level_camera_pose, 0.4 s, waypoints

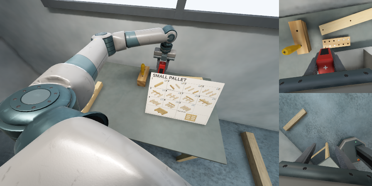R 654 451 -107, 0 100 0, -88 0 -48, 76. L 154 538 587, 0 100 0, 97 0 -24, 42. Base. Head 37 54. Camera 729, 0 81 59, 100 0 0
R664613223500600500412500452076 L539635397500600500597500476042 B500500500 E500500

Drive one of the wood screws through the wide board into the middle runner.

L538626397500600500597500476032
